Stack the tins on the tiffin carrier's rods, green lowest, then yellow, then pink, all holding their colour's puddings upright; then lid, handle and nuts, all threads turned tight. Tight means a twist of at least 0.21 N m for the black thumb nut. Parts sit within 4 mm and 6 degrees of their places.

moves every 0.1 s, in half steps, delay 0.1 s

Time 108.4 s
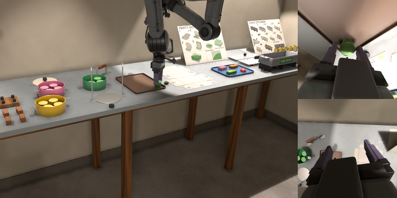C524 R508587742461583540572500570094e587581662 L520662666500600499534500594058e514579583

L499500502500500500482
hold
hold
hold
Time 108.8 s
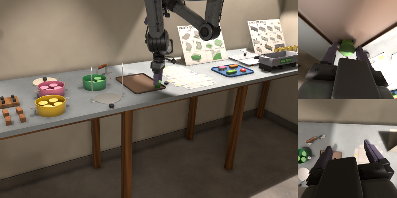C524 R508587742461583540572500570094e587581662 L520662666500600500534500594058e514579583

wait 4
L500500500500500500496
hold
hold
L500476500
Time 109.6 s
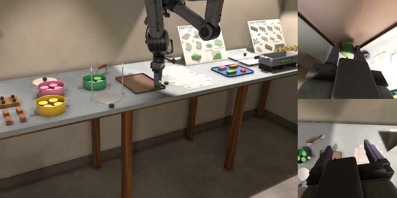C524 R508587742461583540572500570094e587581662 L520662666500600500534500594043e514579583

L496454500
L470444499
L438444499
L407460500
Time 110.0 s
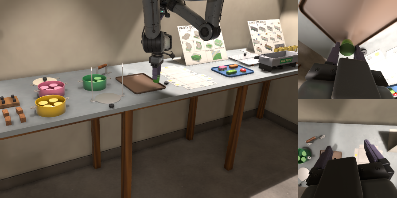C524 R509587742461583540572500570094e587581662 L516652666500600500534500594043e509580581

L385478500
L378488499
L377490498
L377492498
